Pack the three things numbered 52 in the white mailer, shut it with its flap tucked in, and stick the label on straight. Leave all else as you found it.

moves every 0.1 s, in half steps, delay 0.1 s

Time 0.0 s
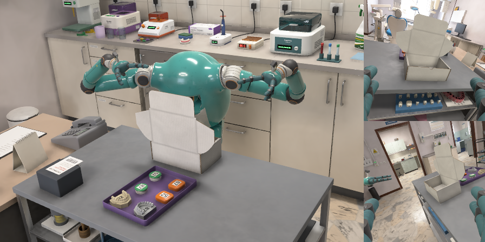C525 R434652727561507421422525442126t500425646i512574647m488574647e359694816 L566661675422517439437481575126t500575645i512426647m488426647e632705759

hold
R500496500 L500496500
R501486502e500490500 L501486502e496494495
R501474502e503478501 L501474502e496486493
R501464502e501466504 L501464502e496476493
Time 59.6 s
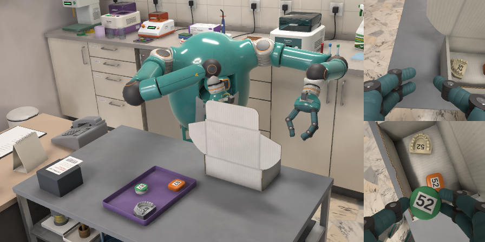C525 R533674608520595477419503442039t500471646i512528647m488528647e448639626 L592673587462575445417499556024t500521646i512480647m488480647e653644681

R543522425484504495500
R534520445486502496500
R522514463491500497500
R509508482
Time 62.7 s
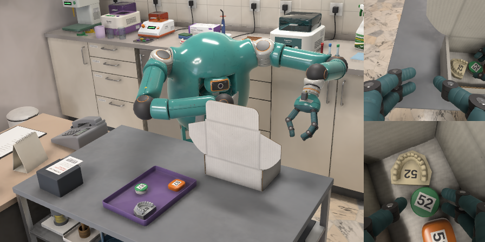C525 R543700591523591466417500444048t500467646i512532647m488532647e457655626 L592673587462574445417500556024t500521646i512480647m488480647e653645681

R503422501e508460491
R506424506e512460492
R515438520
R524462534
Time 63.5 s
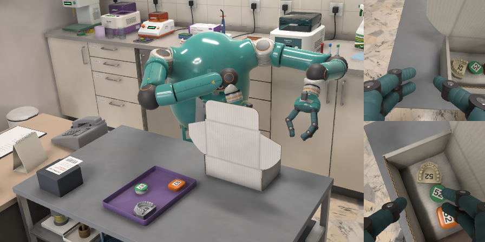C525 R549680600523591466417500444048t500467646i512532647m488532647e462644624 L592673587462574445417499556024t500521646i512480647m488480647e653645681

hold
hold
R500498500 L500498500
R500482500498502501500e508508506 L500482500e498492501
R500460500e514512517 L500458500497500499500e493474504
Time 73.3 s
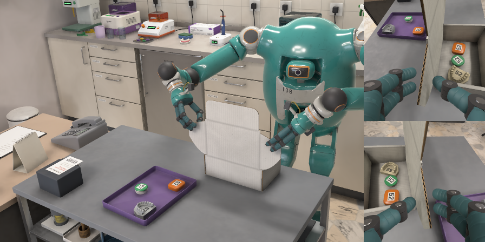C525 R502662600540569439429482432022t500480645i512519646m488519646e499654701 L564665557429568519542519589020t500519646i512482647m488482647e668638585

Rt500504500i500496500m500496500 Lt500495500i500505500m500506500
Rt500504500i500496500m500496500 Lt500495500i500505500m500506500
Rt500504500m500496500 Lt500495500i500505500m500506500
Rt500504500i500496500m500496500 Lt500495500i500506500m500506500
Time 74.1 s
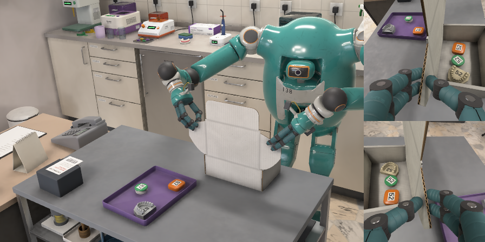C525 R502662600540569439429482432003t500490645i512510646m488510646e499654701 L565665557429568519542519589000t500510646i512492648m488492648e668637585

Rt500502500i500496500m500495500 Lt500486492i500510494m500513493
Rt500502499i500499499m500498499 Lt500485492m500512494
Rt500507496i500495497m500495497 Lt500486493i500510496
Rt500513493i500491495m500491495
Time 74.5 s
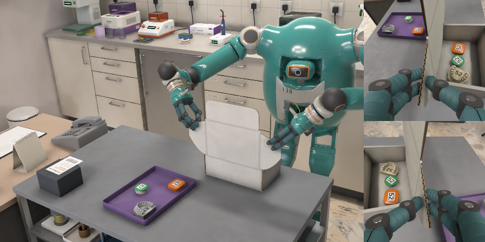C525 R502662600540569439429482432000t500491645i512508646m488508646e499654701 L564665557429568519542519589000t500508645i512493646m488494646e668638585

Rt500514493i500490495m500490495
Ri500490496 Li500510495
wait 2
R501500504501506497500 L503500501503492497500
R504500507504514494500 L504498505507484496500
R509500510508524491500 L506498511509478495500
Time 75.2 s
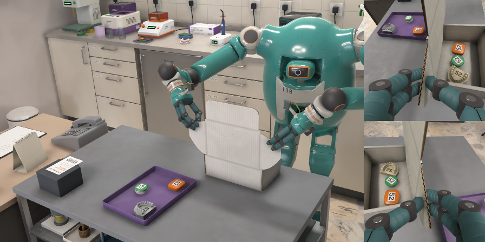C525 R503662600540568439428482433000t500492644i512508646m488508646e499654701 L564665557430569518540517590000t500508645i512493646m488494646e669637585

R513500513509530489500 L507498515513472496500
R514498512511530488500 L506498517515468495500
R516498510510530486500 L504500518516468497500
R517500507508532485500t500512494i500492496m500488495 L502500518516468499500i500508497m500514494
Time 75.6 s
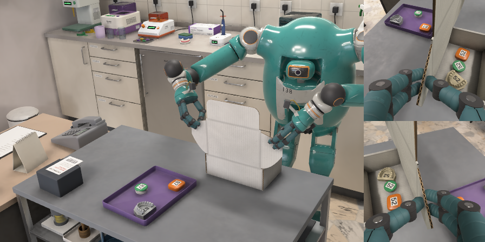C525 R504662603532570436415492448000t500493644i512507646m488509646e499655705 L566665560430570510522508597000t500508645i512494646m488492647e674637585

R521500506506532485500 L499498521516468499500
R523498505503532484500 L497498522517468501500
R524500503503530482500 L493498523518468503500
R523500501503530482500 L493500523518470505500
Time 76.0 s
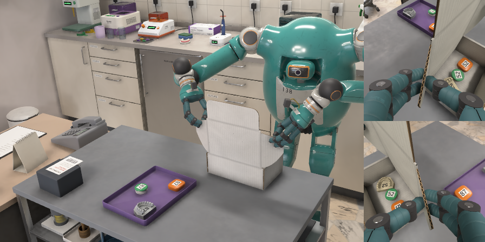C525 R508662605523570433404506474000t500493644i512507645m488509646e500658710 L567665564429571499494495600000t500508645i512493646m488492647e679637585

R523500499501530483500 L492500521516470505500
R524500496499532484500 L490500520515468508500
R523500494497532484500 L488500521515468508500
R522500495494530483500 L488502521515470508500
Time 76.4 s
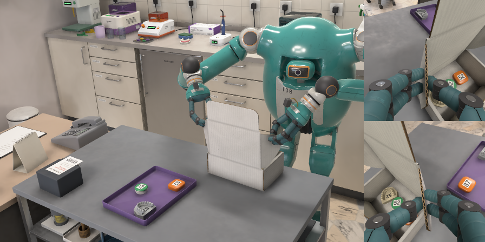C525 R511662605515569429401516494000t500493644i512507645m488509646e501661710 L566665567428569491474485595000t500508645i512493646m488493646e680638585

R522500495494530483500 L487502519514470510500
R521500493492532484500 L487502519513468513500
R522502491493532485500 L485502518513468513500
R520502489491530486500 L482502516511470513500
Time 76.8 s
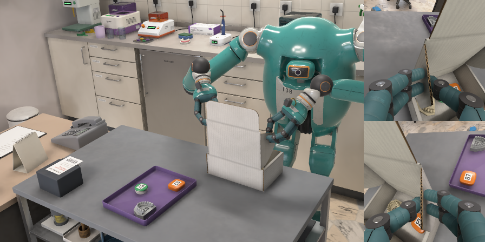C525 R515662604506565424405528517000t500492645i512507645m488509646e504666710 L564665570427565480453473584000t500509646i512493646m488494646e680642586

R518500490489528487500 L483502514509472514500m500512495
R517502494491522490500 L488504514508478510500
R518504503494514494500t500514493i500493498m500489496 L497506516504486507500
R521510514 L506512523504492505500
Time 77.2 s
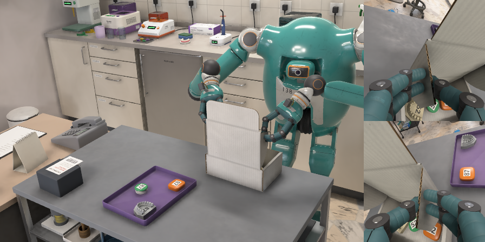C525 R518662603494560420414537534000t500491645i512507645m488509646e509672708 L561665572427561469439464571000t500510646i512494646m488493646e677648588

R526518523e509514527 L514520531503498503500
R529528531 L519530538
R532536534 L522540541
R530544532 L521546539
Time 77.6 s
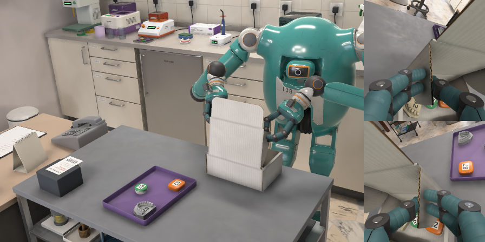C525 R522665608492559420415538536000t500491645i512507645m488509646e511675713 L565668578427559466437462568000t500510646i512494646m488492647e679652590

R526548527 L519550534t500483491i500507497
R522550522 L516554529
R517552520 L513556525
R513546513 L508550518
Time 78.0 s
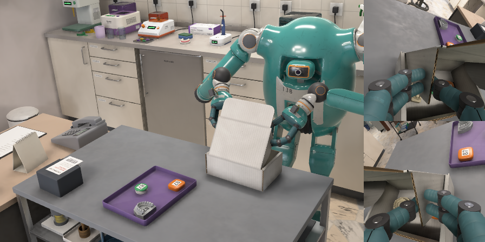C525 R527675614492559420415538536000t500491645i512507646m488509646e517681722 L569677585427559466438462568000t500510646i512494645m488493647e684659594

R509534508 L504538511
R505520503 L500522506
L499512503
hold
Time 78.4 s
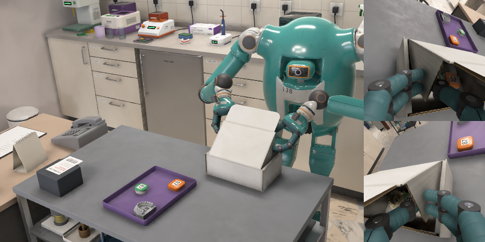C525 R529682617492559420415538536000t500491645i512507645m488508646e520684728 L571684587426559466438461568000t500509645i512494645m488493647e687664597

Li500506499
Rt500515492i500494498 L500500500500500500500
hold
hold
hold
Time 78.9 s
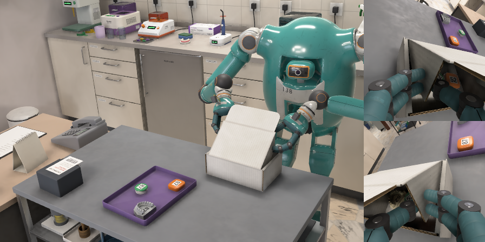C525 R529682617492559419415538536000t500491645i512507645m488508646e520684728 L571684587426558466438461568000t500509645i512494645m488493647e687664597

R501504497t500513493i500495498m500491496 Lt500486493i500505499m500511495
Rt500505498i500498500m500496499 Lt500494497i500502499m500505498
Rt500499500i500501500m500501500 Lt500501500i500499500m500499500
Rt500498500i500502500m500502500 Lt500502500i500498500m500498500
Rt500497500i500503500m500503500 Lt500503500i500497500m500497500
Rt500496500i500504500m500504500 Lt500504500i500496500m500496500
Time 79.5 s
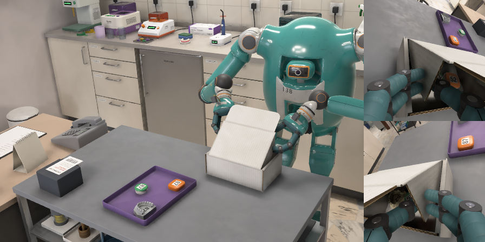C525 R529682617493559420415538536003t500489646i512508645m488509646e520684728 L571684587426559466438461568003t500511646i512492645m488491647e687664597

Rt500493500i500509501m500508500 Lt500507500i500491501m500490500
Rt500494500i500509501 Li500491501
Ri500508501 Li500491501m500495500
Ri500505501 Li500494501
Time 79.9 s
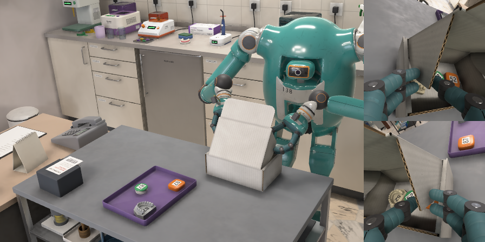C525 R529682616493559420415538536016t500483646i512516646m488516646e520684728 L571684587426559466438461568017t500517646i512484646m488483647e687664597

R500500500i500501500
R501494508i500499500 L505498503i500501500
R501486516i500498500 L513492508499502498500i500503500
R501478529 L527482512
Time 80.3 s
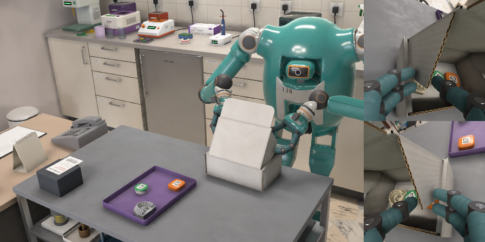C525 R529682617493559420415538536021t500481646i512520647m488518646e520684728 L571684588426559466438461568021t500519646i512479647m488482647e687664597

R498472539 L536472513
R479464538 L547464502
R456456531 L554456484
R449462523 L549458476
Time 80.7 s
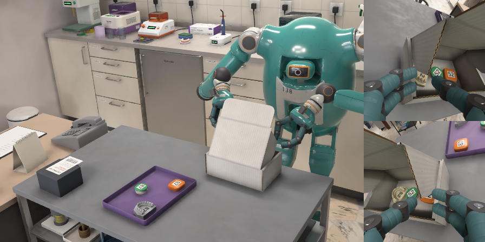C525 R526674625493559420415538536020t500481646i512518647m488518646e516679735 L581677589427559467438462569020t500519646i512482647m488482647e697658596

R454470515 L538468475
R473482507 L522482484
R490494503
R498500501 L499500498
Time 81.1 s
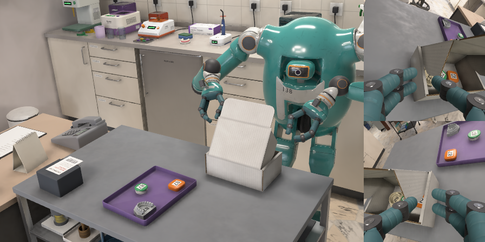C525 R519668628493559420415539535020t500481646i512518647m488518646e513675737 L587671585427559467438462569020t500519646i512482647m488482647e703653595

Re497496503
L500500500
hold
Rt500503500i500497500m500498500 Lt500497500i500503500m500504500
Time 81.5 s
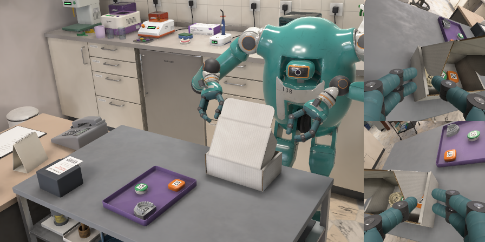C525 R518668628493559420415538536020t500481646i512518647m488518646e513675737 L587671585427559467438462569020t500519646i512482647m488482647e703653595

R495500491502496499500t500505500i500495500m500496500 L496494506t500494500i500505500m500506500
R489498478504492501500t500505500i500495500m500496500 L492486513502502499500i500505500m500506500
R478496459509484503500t500505500i500495500m500496500 L486476521502506499500t500494500i500505500m500506500
R467496444513476506500t500505500i500495500m500496500 L480468528502508499500t500494500i500505500m500506500
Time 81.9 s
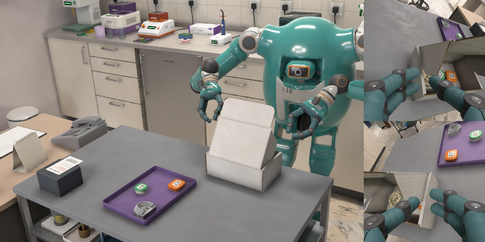C525 R517668626496560420414538534012t500485646i512515647m488515646e511673735 L587669586426560468439462569011t500514646i512486647m488486647e702652594

R461494433515470506500t500505500i500495500m500496500 L476460535503508501500t500494500i500505500m500506500
R462492428516468505500t500505500i500495500m500495500 L473454540503508501500t500494500i500506500m500506500
R472496427517468507500t500505500i500495500m500495500 L472450543503510501500i500506500
R485504427517470507500i500495500m500495500 L470450543502510499500t500497499i500502499m500503499
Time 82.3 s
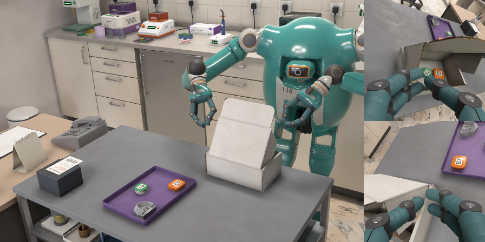C525 R510667612509569428407532518002t500491646i512509647m488511646e502664720 L582661594424560473443460572000t500507646i512491647m488493647e695649591

R502514428517470507500m500495500 L468450544504510499500t500491496i500507497m500508497e450468481
R514522428517468507500t500503499i500498499m500498499 L468450542504510501500t500487493i500510495m500511494e450466483
R525528429515468506500t500511495i500492496m500493497 L462452531503510501500t500479487i500517491m500518490e449470485
R533534432515468506500t500518490i500486493m500488494 L457454523503512501500t500487493i500510496m500511495e444474489
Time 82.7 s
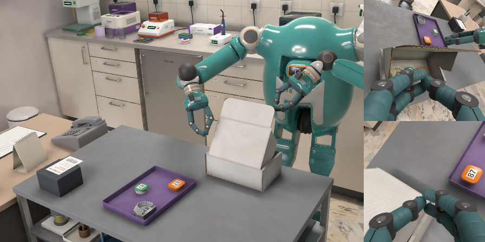C525 R510669597522578441403526499000t500494646i512505647m488506646e501656699 L575650603423560480448459575000t500503645i512496646m488496646e684643587

R534534438517470507500t500524485i500480490m500482491 L452456514503510501500t500491495i500507497m500508496
R538538441517470507500t500515491i500487493m500489494 L447462507503510501500t500498499i500501500m500503499
R539542445515470508500t500507496i500493497m500495498 L446472501502510499500t500501500i500499500m500500501
R538542450515472508500t500500499i500499499m500500499 L450478495502508499500m500501500
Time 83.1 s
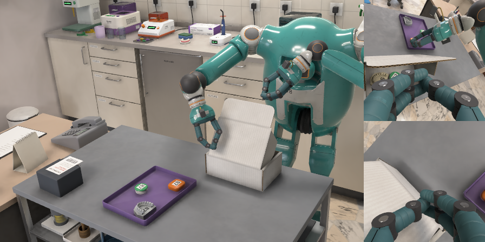C525 R518677583531585458405523478000t500499644i512502645m488503645e507651678 L564641607421560487455457578000t500503644i512497646m488497646e671637585

R529532461512478504500t500498500i500501500m500502501 L460484492503506501500m500501499
R519520475508484504500 L470490493m500501499
R509510489 L482496497501502502500
R503504497 L494498500
